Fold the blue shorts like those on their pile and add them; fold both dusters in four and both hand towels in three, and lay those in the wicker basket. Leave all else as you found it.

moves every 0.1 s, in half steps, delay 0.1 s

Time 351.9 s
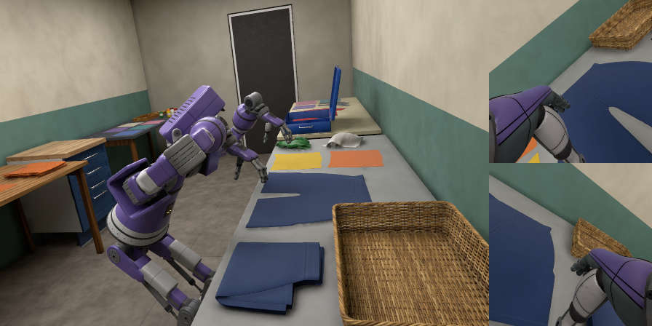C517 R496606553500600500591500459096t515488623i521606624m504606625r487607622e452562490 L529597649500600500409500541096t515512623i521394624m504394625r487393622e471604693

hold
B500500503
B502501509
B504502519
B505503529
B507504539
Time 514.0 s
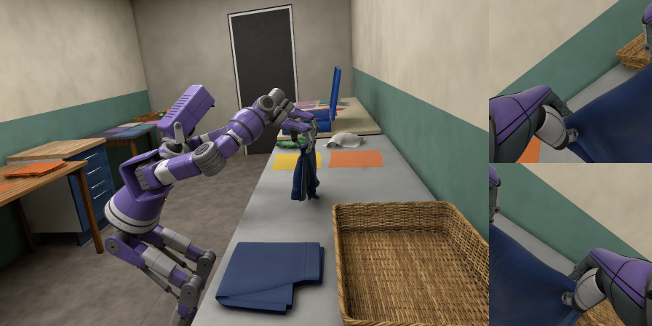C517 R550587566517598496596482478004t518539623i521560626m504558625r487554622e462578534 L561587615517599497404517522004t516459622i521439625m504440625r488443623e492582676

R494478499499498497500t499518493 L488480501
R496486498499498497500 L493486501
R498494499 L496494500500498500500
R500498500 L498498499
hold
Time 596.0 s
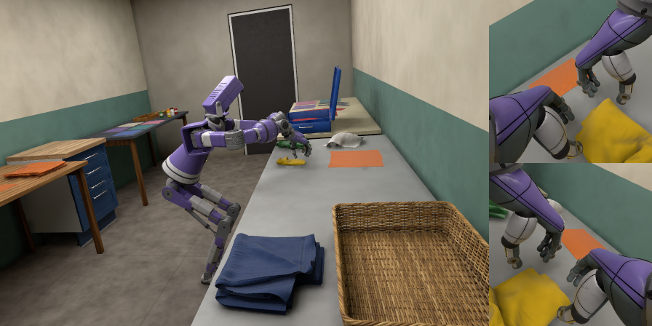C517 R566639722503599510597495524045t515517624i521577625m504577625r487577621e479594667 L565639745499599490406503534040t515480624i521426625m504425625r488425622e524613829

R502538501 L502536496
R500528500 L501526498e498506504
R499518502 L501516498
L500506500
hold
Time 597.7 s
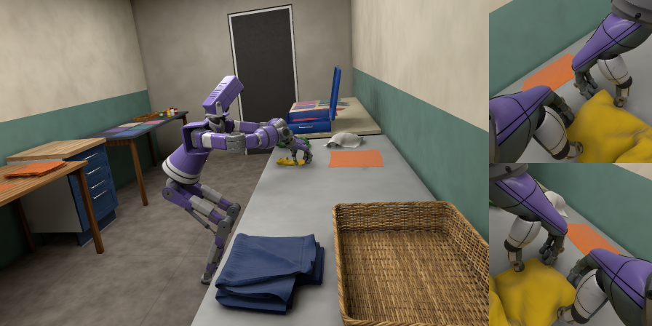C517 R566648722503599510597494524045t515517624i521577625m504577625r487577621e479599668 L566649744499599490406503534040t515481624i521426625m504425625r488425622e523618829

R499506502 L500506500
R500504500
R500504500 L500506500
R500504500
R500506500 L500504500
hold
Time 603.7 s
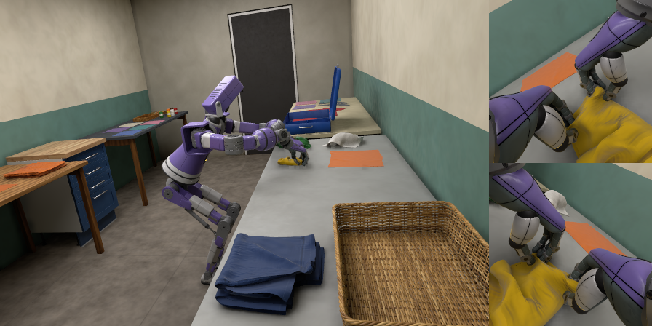C517 R563650722504599510597494524005t516542621i521559624m504563624r487561621e477600665 L562650745500599489406503534006t516459621i521441624m504436624r488439622e522619830

R495506498 L497504503
R495506498t500502500i500498500r500499500 L497506501
Ri500497500 Lt500496499i500504499r500501500
Rt500503500m500498501r500499500 Lm500504499
Rt500503499i500496499r500498500 Li500505499
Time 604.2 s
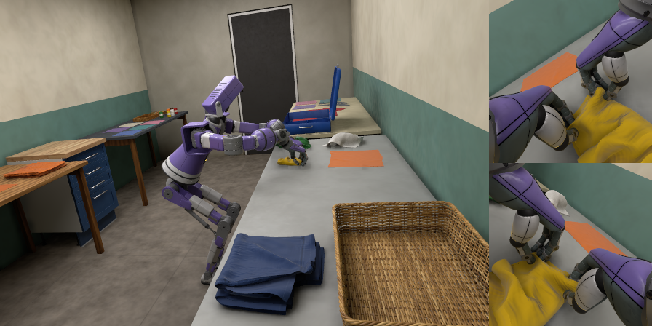C517 R561650721504599510597494524002t517543621i521558624m504561623r487559621e476600665 L562650745500599489406503533005t517458621i521441624m504437625r488441622e522620831

Rt500504499m500497500 Lr500501500
Ri500495499r500498500 Lt499496499
L498504499m500504499
Rt500505498m500498500 Lt500495499
Rm500497500r500499500 L500506500i500505498m500504499r500501500
Li500506498
Ri500495498 Lt500494498m500504499
Rt500506498
hold
Lm500504499
R498506499 Lr500501500
R498502499 L497502501
R498498499 L497496501
R496486498 L497486501
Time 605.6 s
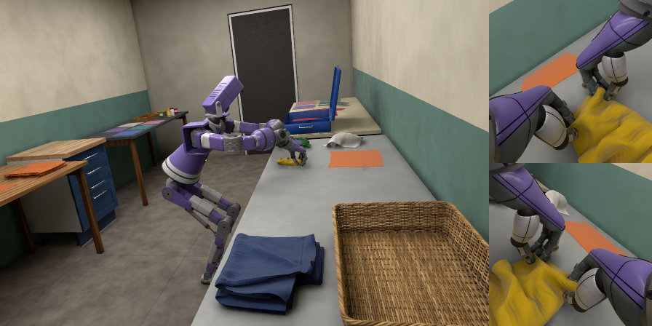C517 R561650721504599510597494524000t517543622i521558624m504558624r487556621e476599665 L561650745500599489406503534003t517458622i521442624m504439625r488444622e522619831

R496474498r500499500 L497474503
R496464500i499494498 L497464503i499506499
R494460499 L496460505t500494498
R494456499 L494458504m500502500r500501500
R494458499 L497458503t500493498i500506498
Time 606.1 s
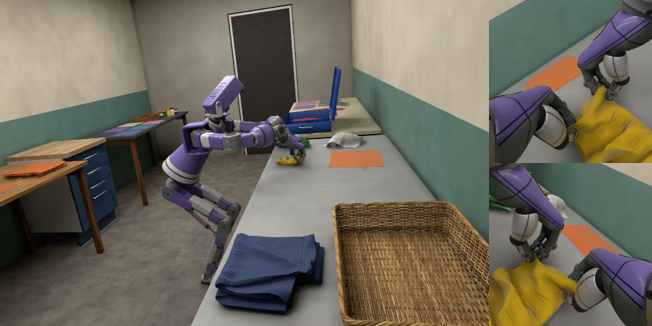C517 R560643721503599510597494524000t517543622i521558624m504558624r487555621e475597664 L560643746499599490406503534001t516458622i521443625m504442624r488444622e523616831

R496462500 L497464503i500507498
R496468498t500506498 L497468503t500492497m500502499r500501500
R496478498 L497478503m500503499r500502500
R496486498 L497488501
Rm500498499 L500494500
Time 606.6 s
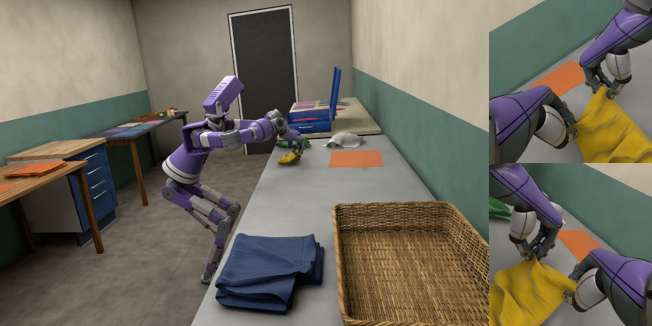C517 R559634721503599510597494524000t517543622i521558624m504558624r487555621e474593664 L559634746499599489406503534000t516458622i521443625m504443624r488446622e524612830

Li499508497
Lt501492497
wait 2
R500496500 L499496502
R500490500 L499490502
R500478500 L500480500
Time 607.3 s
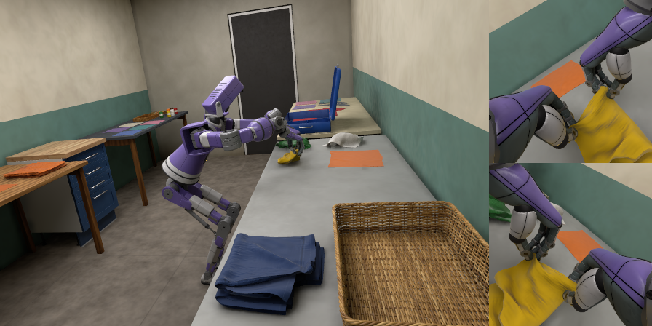C517 R559633721503599510597494524000t517543622i521558625m504557624r487555621e474593664 L559633746499599490406503534000t516458622i521443625m504444624r488447622e524612830

R500470500499500497500 L500470500499498497500e503478499
R502460501 L502460501
R502450501499500497500 L501452503500498496500
R504446502501500498500 L503448503500498496500
R504446502502500496500 L503446503500498496500
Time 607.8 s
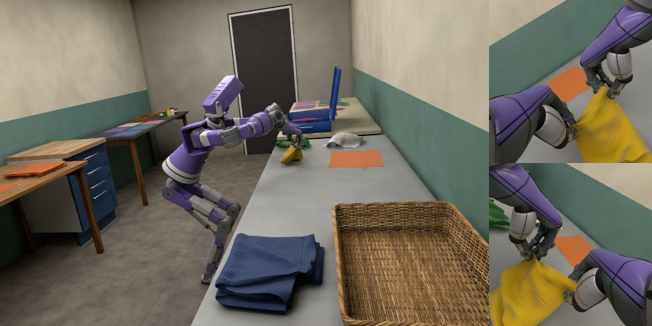C517 R559623721505599510597493524000t517543622i521558625m504557624r487555621e474589664 L560623747502599489405506532000t516458622i521443625m504444624r488447622e525606829

R505448504e501472507 L505450504500498496500e502486496
R505448504499500497500 L506448505500498496500e502468496
R506446505499500497500 L506448505502498496500
R507448503500502496500 L506446505500498496500
R507450503500502496500 L507452503500500496500
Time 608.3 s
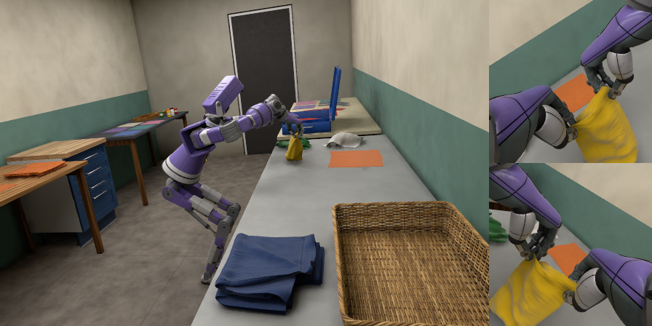C517 R560609722508599510597490524000t517543622i521558625m504557624r487555621e475582666 L561609748506599489405509531000t516458622i521443625m504444624r488447622e525598828

R506450505500502496500 L509450504500502496500
R506448505498504495500 L510450507499504493500
R508452506499506493500 L512452508499506493500
R512450508500508491500 L516452507499506493500
R514454508500508491500 L519452507499506493500
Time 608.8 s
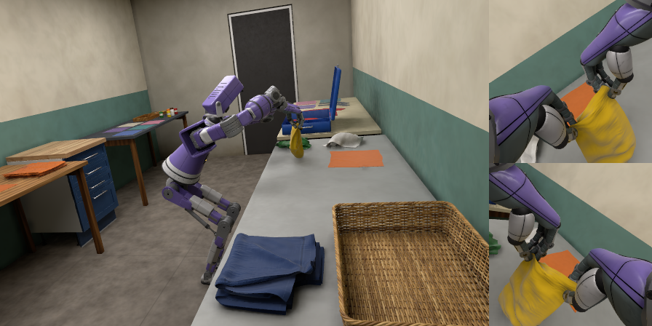C517 R563596724513599509597485520000t517543622i521558625m504557624r487555621e477577669 L564596749511599488407514533000t516458622i521443625m504444624r488447622e525592827

R516454509499506493500 L523454508500506491500
R517454510499506493500t500506498 L524452511498506490500
R519454511499508493500 L525456512497506492500e496478509
R521454512500508491500e509472524 L528454511497508492500
R521456512500506491500 L528456511499508493500
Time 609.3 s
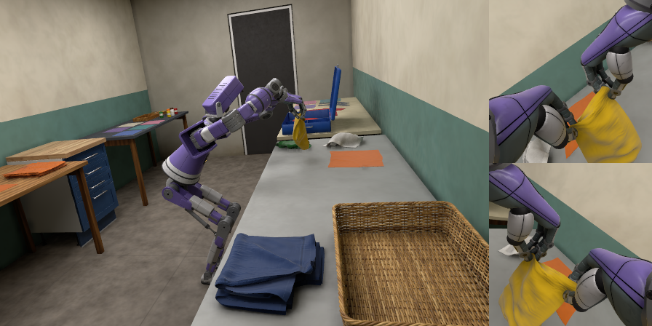C517 R568582727521597507597478513000t517543622i521558625m504557624r487555621e480570676 L571583752518597486411522539000t516458622i521443625m504444624r488447622e524585828

R520458509500506491500 L528456511500506491500
R518468508499506493500 L526468510499504493500
R516472509498504495500 L521474507500504496500
R513480506499504497500 L515480505500504496500
R507488503499502497500 L509488504
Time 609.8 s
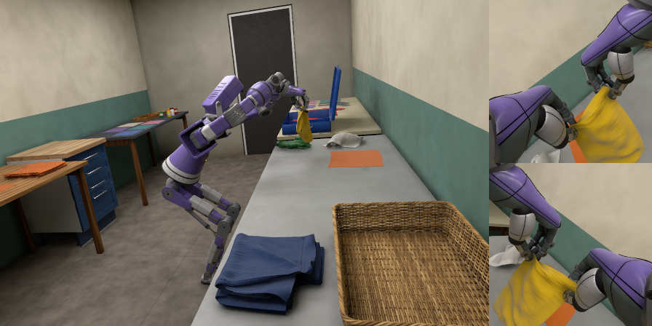C517 R573574729527596505596473510000t517543622i521558625m504557624r487555621e482566681 L577574754522596485414526543000t516458622i521443625m504444624r488447622e523581827

L504494502
R500498500 L502498501
hold
hold
hold
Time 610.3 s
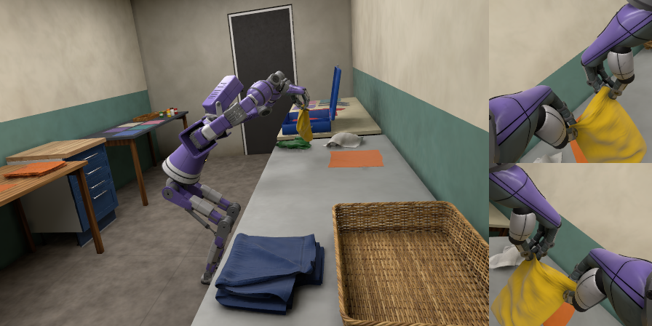C517 R573573729528596505596472509000t517543622i521558625m504557624r487555621e482565682 L578573754523596485414527544000t516458622i521443625m504444624r488447622e523580827

hold
hold
hold
hold
B500497500
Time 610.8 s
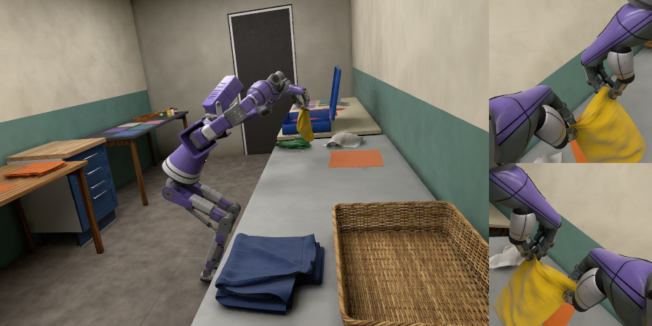C517 R573573729528596505596472509000t517543622i521558625m504557624r487555621e482565682 L578573754523596485414527544000t516458622i521443625m504444624r488447622e523580827

B501494500
B502490500
B503487500
B503484500
B503481500
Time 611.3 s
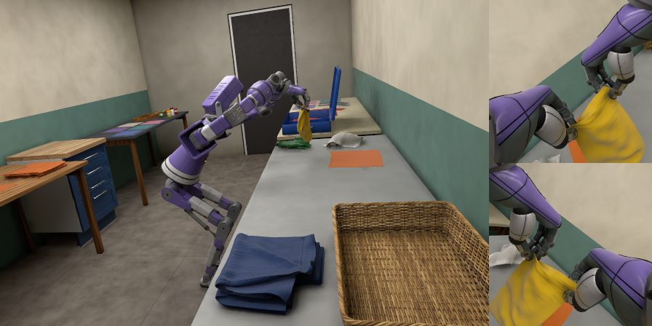C517 R573573725528596505596472509000t517543622i521558625m504557624r487555621e482565678 L578573750523596485414527544000t516458622i521443625m504444624r488447622e523580823

B504477501
B504475501
B505472500
B505470500
B506467501
